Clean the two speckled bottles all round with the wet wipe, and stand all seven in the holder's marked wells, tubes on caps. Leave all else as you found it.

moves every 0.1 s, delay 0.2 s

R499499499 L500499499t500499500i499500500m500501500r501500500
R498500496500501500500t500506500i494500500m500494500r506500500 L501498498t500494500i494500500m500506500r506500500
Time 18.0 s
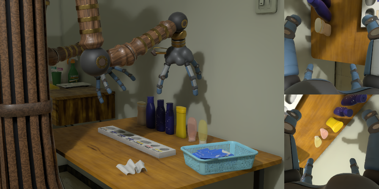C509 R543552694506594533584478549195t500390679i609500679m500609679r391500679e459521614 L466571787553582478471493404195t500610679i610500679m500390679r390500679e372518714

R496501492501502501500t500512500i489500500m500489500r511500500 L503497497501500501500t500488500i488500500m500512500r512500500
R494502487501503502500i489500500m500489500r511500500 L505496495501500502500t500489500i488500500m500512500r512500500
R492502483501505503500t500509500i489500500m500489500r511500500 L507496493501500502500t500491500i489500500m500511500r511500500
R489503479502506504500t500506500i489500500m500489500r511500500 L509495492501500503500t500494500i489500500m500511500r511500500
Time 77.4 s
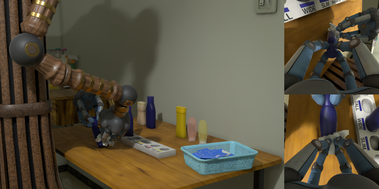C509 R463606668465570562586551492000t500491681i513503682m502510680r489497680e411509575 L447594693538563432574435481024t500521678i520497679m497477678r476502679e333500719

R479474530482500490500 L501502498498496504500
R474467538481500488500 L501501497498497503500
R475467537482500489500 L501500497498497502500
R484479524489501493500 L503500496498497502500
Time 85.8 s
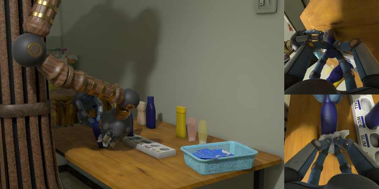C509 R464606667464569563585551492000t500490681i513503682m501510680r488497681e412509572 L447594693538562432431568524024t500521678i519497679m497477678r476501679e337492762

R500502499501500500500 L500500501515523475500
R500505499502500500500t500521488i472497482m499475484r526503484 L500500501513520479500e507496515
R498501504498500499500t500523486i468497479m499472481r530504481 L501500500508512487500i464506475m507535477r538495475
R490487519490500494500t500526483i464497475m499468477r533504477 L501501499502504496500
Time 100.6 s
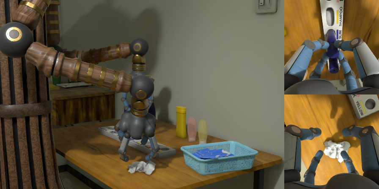C509 R496598606491586549581536453088t500448679i551500679m500556679r446501679e405500560 L495582690495600499476498403029t500524679i521497679m495475678r472503680e398522716

R524478551502495501500 L501472506t500514500i518502500m503485501r487497499
R524478551502495501500 L502473518496499497500t500517501i521502501m503481502r484497500
R523477550502495501500 L505480533493498495500t500518500i520501501m502481501r483498500
R522477550503495501500 L506487543491498493500t500518500i519501500m502481500r482499500
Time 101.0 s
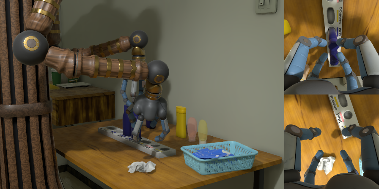C509 R506587627486585551583538460085t500448679i552500679m500552679r448501679e416506564 L496572692497600497476497403051t500535678i534499678m498465678r464501679e398522716

R522477550503496501500 L507491547491498492500t500514500i514501500
R523479550502496500500 L507494547491498492500t500508500
R524481551502495500500 L507495546491498492500m500497500
R524484551503495501500 L507496546490497492500
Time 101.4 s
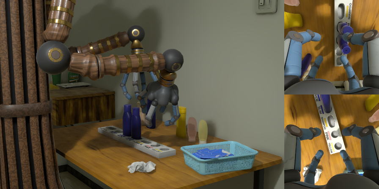C509 R516577650481583553585541467085t500448679i552500679m500552679r448501679e430515575 L500567711508598484478486403091t500555679i554500679m500445679r446500679e393522717

R524488552503495501500 L507497547490497492500i501500500r499500500
R524491553503495500500 L507498547491498492500
R524494553503496500500 L507499546491498493500
R525497553502496500500 L508500546490498493500
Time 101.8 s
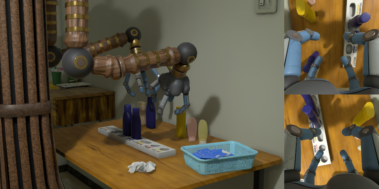C509 R527571673475580555587544476085t500448679i552500679m500552679r448501679e446521593 L504565731520593469479474406094t500557679i556500679m500443679r444500679e393522718

R525499553502496500500 L507501546490498492500
R524501551503496500500 L507502542491498493500
R522502548503496500500 L506502537493498494500
R518501539502497500500 L505502530495498495500
